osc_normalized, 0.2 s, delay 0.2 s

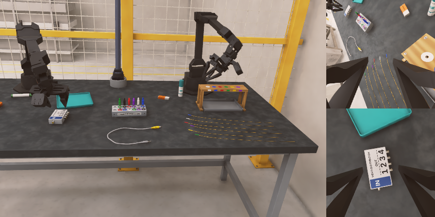R 466 -233 71, -36 11 -93, 14 99 6, 66. L 382 437 182, 9 -63 -77, -64 56 -53, 46. Camera 1531 105 553, -90 11 -42, 9 99 5

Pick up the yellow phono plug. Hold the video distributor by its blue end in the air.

[0.025, 0.009, -0.032, -0.026, -0.021, 0.032, -1.00, 0.116, -0.184, -0.094, 0.165, -0.147, -0.413, -0.28]
